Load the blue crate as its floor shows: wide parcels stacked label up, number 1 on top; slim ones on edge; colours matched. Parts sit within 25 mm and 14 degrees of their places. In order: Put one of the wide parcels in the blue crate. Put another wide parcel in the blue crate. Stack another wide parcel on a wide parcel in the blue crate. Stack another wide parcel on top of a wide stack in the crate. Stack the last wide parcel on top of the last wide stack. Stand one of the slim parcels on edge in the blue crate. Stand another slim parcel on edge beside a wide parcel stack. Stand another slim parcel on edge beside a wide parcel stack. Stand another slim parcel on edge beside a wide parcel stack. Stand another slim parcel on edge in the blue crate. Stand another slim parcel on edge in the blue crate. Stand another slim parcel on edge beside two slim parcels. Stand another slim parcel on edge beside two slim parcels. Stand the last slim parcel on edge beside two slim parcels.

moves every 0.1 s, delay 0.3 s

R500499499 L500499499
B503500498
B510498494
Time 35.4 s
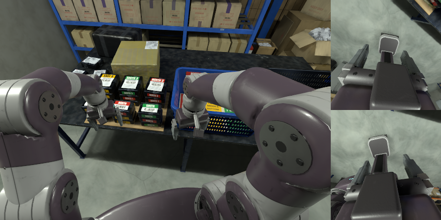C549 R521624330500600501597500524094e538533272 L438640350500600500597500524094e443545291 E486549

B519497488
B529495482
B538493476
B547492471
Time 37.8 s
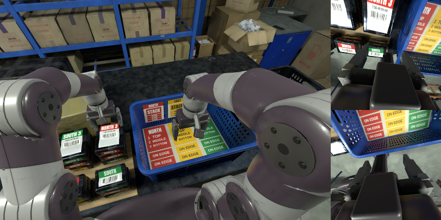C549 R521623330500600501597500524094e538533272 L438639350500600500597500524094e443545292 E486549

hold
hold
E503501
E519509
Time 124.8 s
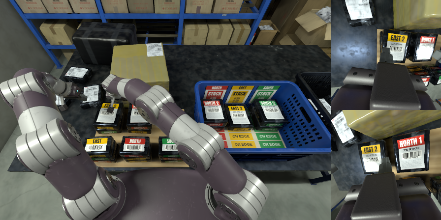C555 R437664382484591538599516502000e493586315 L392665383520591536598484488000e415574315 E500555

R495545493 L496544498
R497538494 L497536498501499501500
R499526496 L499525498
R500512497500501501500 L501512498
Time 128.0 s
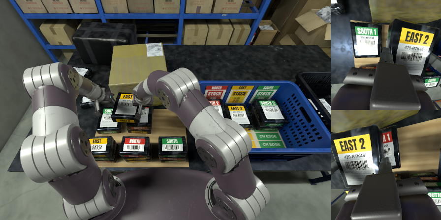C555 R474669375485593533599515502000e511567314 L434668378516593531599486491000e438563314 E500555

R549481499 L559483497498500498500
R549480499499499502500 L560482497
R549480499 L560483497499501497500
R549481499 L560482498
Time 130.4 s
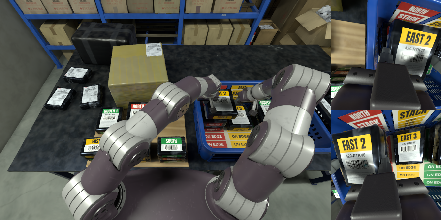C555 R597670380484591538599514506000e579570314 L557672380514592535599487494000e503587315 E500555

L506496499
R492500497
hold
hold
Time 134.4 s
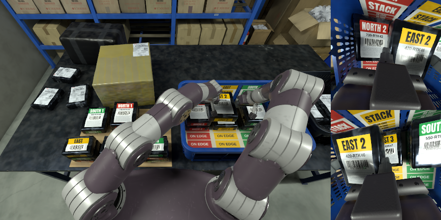C555 R599674380485591538599514505000e580573316 L559675381515592536599486494000e505591316 E500555

B499491500
B500493500
B500494500
B500495500
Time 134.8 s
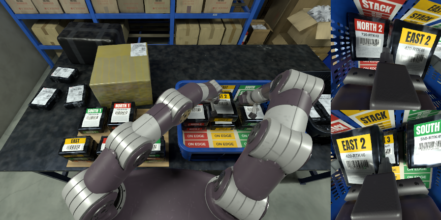C555 R599674380485591538599514505000e581573316 L559675381515592536599486494000e505591316 E500555

B500496500
hold
B500499500
B500498500
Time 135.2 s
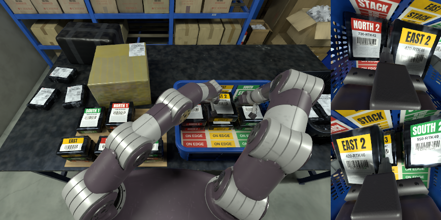C555 R599674380485591538599514505000e581573316 L559675381515592536599486494000e505591316 E500555

B500496500
B500494500
B500492500
B500491500
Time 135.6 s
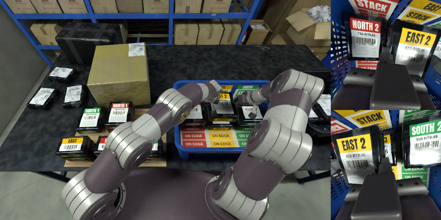C555 R599674380485591538599514505000e581573316 L559675381515592536599486494000e506591316 E500555

B500490501
B500491501
B499492500
B499494499
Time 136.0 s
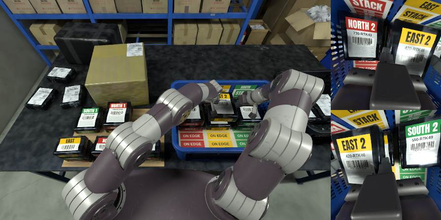C555 R599674380485591538599514505000e581573316 L559675381515592536599486494000e505591316 E500555

B500496500
hold
hold
hold
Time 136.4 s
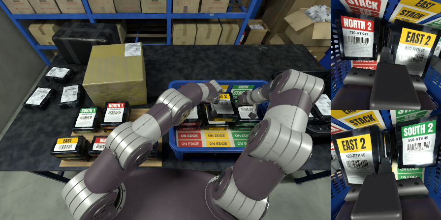C555 R599674380485591538599514505000e580573316 L559675381515592536599486494000e505591316 E500555

hold
hold
hold
hold
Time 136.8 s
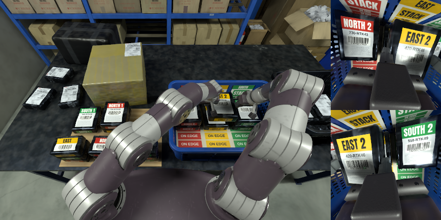C555 R599674380485591538599514505000e581573316 L559675381515592536599486494000e505591316 E500555

hold
R493516501499498502500 L507511502
R495532506499497502500 L508527506501500497500
R496543510499497503500 L510539510501499497500
R497544512500497503500 L510540513501499497500
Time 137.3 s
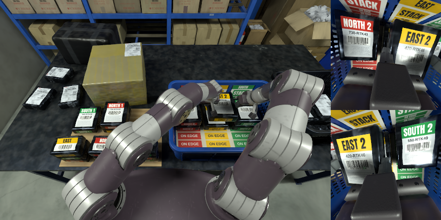C555 R599674381485591538599514505000e581575317 L559676381515592536599486494000e505593317 E500555

R494536509500498502500 L508533511
R493524506 L506520507502500497500
R493514502 L504509504
R494509499 L502504502
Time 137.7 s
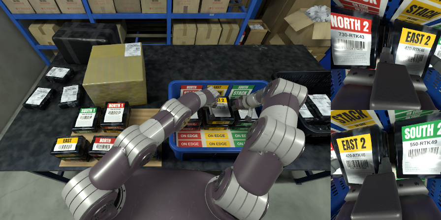C555 R600692386483591537599515508000e584591323 L560693385514592536599486496000e506614319 E500555

R497504498 L501500501
R500501498 L499498500
hold
L499498499
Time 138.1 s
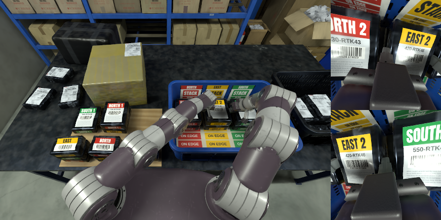C555 R601698388483591537599514508000e585596324 L560699388515592537599486496000e506621320 E500555

hold
hold
R500498498 L497498499
R501496498 L496496499
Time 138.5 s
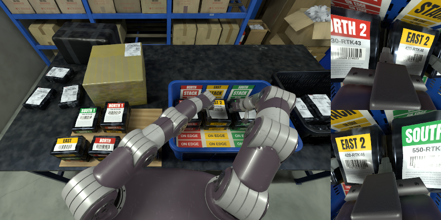C555 R601698388482591537598516509000e585596324 L560699388516591537599484496000e506619320 E500555

R501485499 L496485498
R499474499 L496474498
R493468498 L493468498
R486469498 L486469497499500501500
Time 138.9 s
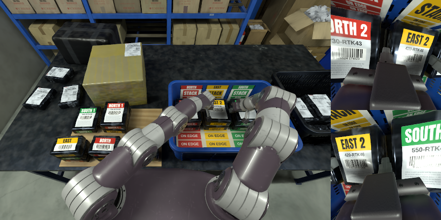C555 R602698387482591537598516509000e586595324 L559698388516591537599484496000e505615320 E500555

R473469498499500500500 L471469497
R461469498498500500500 L458470497499500502500
R453469498498500500500 L452470496498499502500
R452469498498500500500 L451470496498499502500
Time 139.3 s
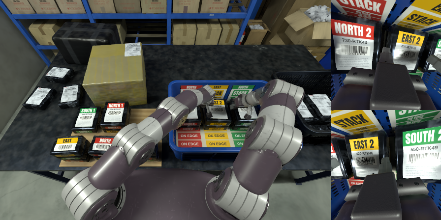C555 R598685387482591537598516509000e581583322 L555686388516591537599484496000e502598321 E500555

R453469497 L451471496498500502500
R454469498498500501500 L451472496498500503500
R453470498 L451472496498499503500
R451473498498499500500 L450474497498499503500
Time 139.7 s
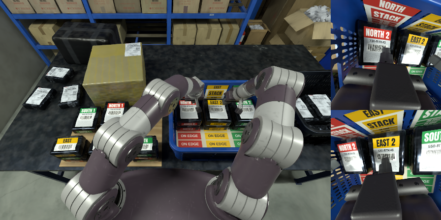C555 R579672387483592535598515508000e569569320 L536673387514592536599486496000e492578319 E500555

R449478498498499500500 L447480497498499503500
R447483498498500500500 L445485496497499502500
R446490498498500501500 L444491496497500503500
R445495498498500501500 L443495497498500503500
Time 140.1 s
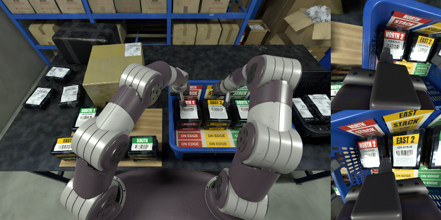C555 R559661386482593532598516508000e557560317 L516662386511593534599489497000e480565317 E500555

R445498498498500500500 L444498497498499503500
R445499498498500500500 L443500497498499503500
R445500497 L443500496498499503500
R445500497499500501500 L443501496498499503500
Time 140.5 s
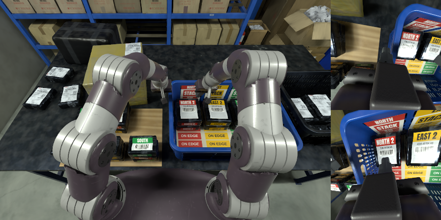C555 R536657386482594530598516507000e545557316 L493659385508595531600492498000e468559315 E500555

R446501498498500501500 L444502497498500503500
R446505498 L444506497498500503500
R447511498499500501500 L445511497498499502500
R448516498498500500500 L446516497498499502500
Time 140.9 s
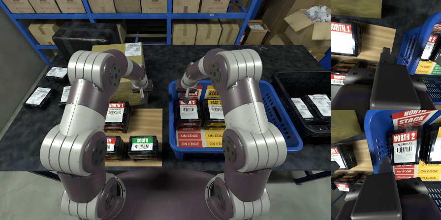C555 R513657385483595528598516506000e534559317 L469659384505596528600495499000e458557315 E500555

R450520498 L448520497498499503500
R452523498499500501500 L450523497499500503500
R453525498499500501500 L451525497499500503500
R453526498499500501500 L450525497499499503500
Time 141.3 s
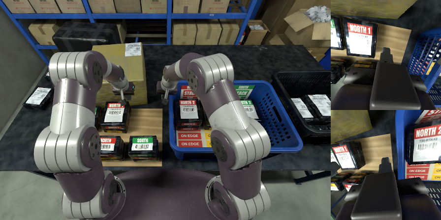C555 R491663384483595525599516506000e521566320 L446665383503597526600498499000e447561318 E500555

R453526498499500501500 L450526496498499503500
R453526498499500501500 L451526497
R454526498499500501500 L452525497499500503500
R456525498499500501500 L454524497499499503500
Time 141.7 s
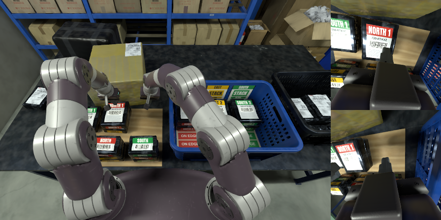C555 R470674383483596523599516505000e509580322 L425675382499597524600501500000e436569322 E500555

R465520498 L462519497499499502500
R475514499 L473513498499500502500
R488507499500500501500 L487507499
R497502499 L497502499
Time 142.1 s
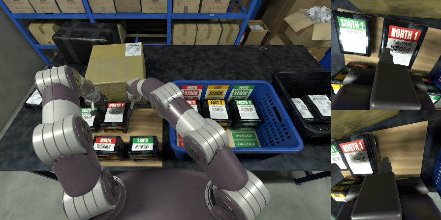C555 R451684383483596521599516504000e499598323 L406686381497598521600503501000e425579324 E500555

hold
hold
L500499499
L500499499
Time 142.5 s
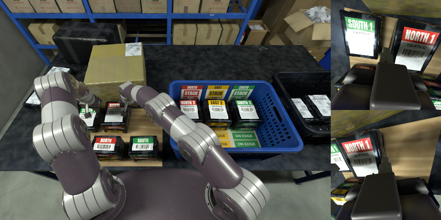C555 R446687383483596520598517504000e497603322 L401689381496598521600504500000e423581325 E500555

R501504498 L501504500
R500513496 L502512501501499501500
R499520496500499500500 L502519502
R500523497 L502522501
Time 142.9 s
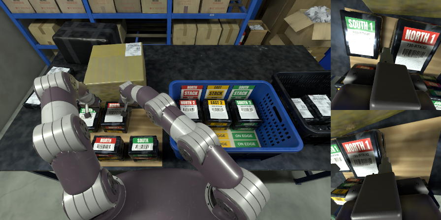C555 R446687383482596520598517504000e497604323 L400689381495598521600505500000e423582325 E500555

R499520499 L503520500500500500500
R498514499 L504514499
R496508498 L506507499
R494502498 L508502498
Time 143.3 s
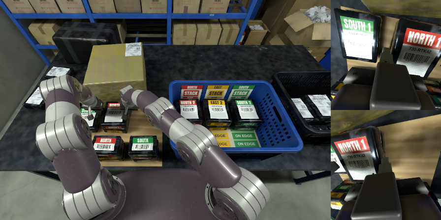C555 R445696382483596520598517505000e496612322 L401698382495598521600505501000e423589327 E500555

R496500498 L507499498
hold
hold
hold
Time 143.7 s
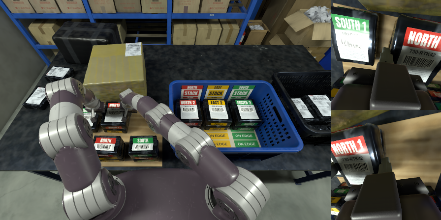C555 R443700382483596520598517505000e496618322 L403701382494598521600505501000e424590328 E500555

R501484494 L507484494
R505469490 L513469490
R515456490 L524459490
R528454491 L537459491
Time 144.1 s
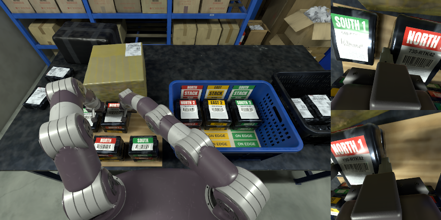C555 R443700382483597520599516505000e495615322 L403701381494598521600506501000e424588327 E500555

R537457495 L547463495
R542463499 L552467499
R543466501 L553470500
R543466501 L553470500
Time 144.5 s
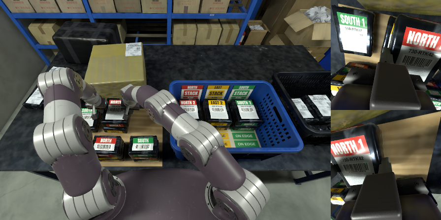C555 R453684378484596521599516505000e501589321 L413684379493597522600506501000e433573323 E500555

R543466500 L553469499
R543466499500500502500 L554469500
R544466499 L554469500
R544466501 L554470500
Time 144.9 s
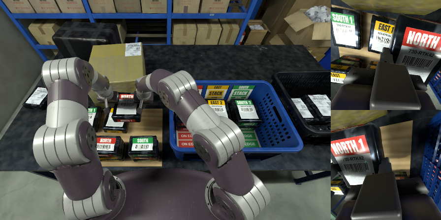C555 R472671379484597520599516505000e513572319 L433672379493598521600507501000e445563318 E500555

R545469501 L556472500
R546473500 L557475501
R548478500 L559480502
R550484500 L561485501
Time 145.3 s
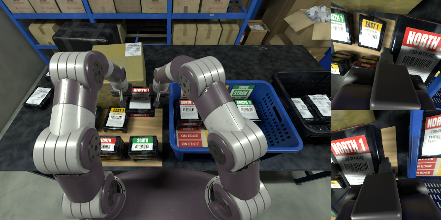C555 R492658379483596521599516505000e526560316 L453660379493598521600507502000e456556314 E500555

R551490500 L562490501
R551494500 L562494502
R551497500499501502500 L562497502
R551499500 L562500502501501497500
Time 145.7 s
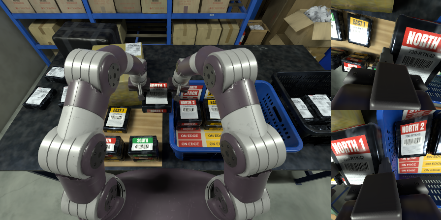C555 R515651380484596521599516505000e538554313 L475653380492598520600507502000e467556313 E500555

R550506500 L561507503
R547516501 L558515504
R540528503 L552527505502501498500
R533537504 L545536506
